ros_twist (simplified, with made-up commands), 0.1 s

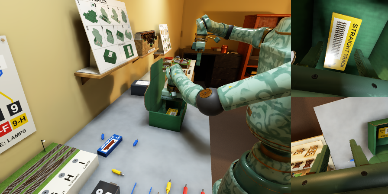R 404 -262 250, -1 1 -100, 0 100 1, 44. L 500 -10 35, 0 1 -100, 100 -3 0, 67. Base. Camera 388 749 465, 29 -86 -42, -95 -33 1

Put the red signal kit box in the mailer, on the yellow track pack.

right_twist: {linear: {x: 0.000, y: 0.000, z: 0.000}, angular: {x: 0.00, y: 0.00, z: 0.00}}
right_gripper: {position: 0.044}
left_twist: {linear: {x: -0.028, y: 0.124, z: 0.202}, angular: {x: 0.00, y: 0.01, z: 0.09}}
left_gripper: {position: 0.067}
cmd_vel: {linear: {x: 0.000, y: 0.000}, angular: {z: 0.00}}
